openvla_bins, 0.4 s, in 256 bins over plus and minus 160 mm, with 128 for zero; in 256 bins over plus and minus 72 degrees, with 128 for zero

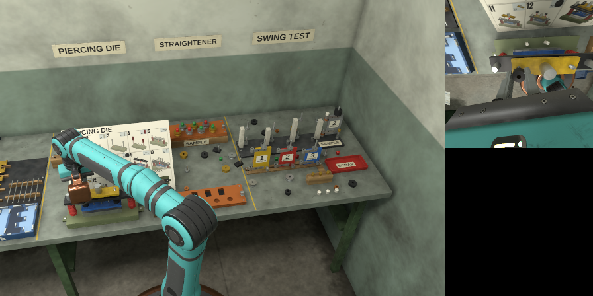R -520 149 1508, -4 74 67, 93 -22 30, 24. Base. Camera 1300, 3 -74 -67

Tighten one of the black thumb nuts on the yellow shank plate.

128 128 130 128 128 128 27 128 128 128
